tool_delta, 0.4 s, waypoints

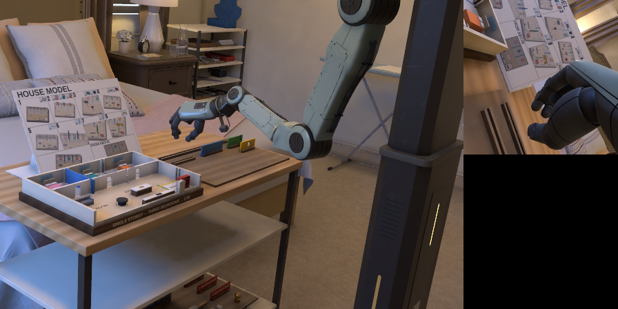R -114 549 1912, -25 85 47, -95 -30 5, 20, tips 19 37 149, 31 76 150, 8 76 150, -13 48 80. Base. Camera 658, 3 30 95, 100 -10 0

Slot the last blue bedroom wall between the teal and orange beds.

R398425546546493535499t500501500i500500500m500500500r500500500 B500500500
